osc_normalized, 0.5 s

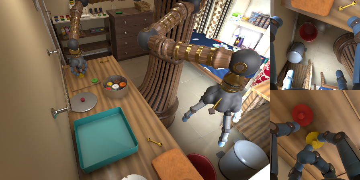R 657 -366 40, -3 -14 -99, 17 98 -14, 19, tips 0 -64 179, 22 0 179, 0 -26 113, -22 0 179. L 557 674 283, 0 0 -100, 70 -71 0, 195, tips 0 110 179, 110 0 179, 0 -110 179, -110 0 179. Base. Camera 1066 709 798, -53 -52 -67, -71 71 1

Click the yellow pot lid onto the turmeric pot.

[0.004, -0.014, 0.000, 0.011, -0.007, -0.014, 0.80, 0.000, 0.000, 0.000, -0.044, 0.000, -0.002, 0.000, 0.000, 0.000, 0.051, 0.000, 0.000, 0.000, 0.000, 0.000, 0.000, 0.000, 0.000, -1.00, 0.000, 0.000, 0.000, 0.000, 0.000, 0.000, 0.000, 0.000, 0.000, 0.000, 0.000, 0.000, 0.000, 0.000, 0.000]
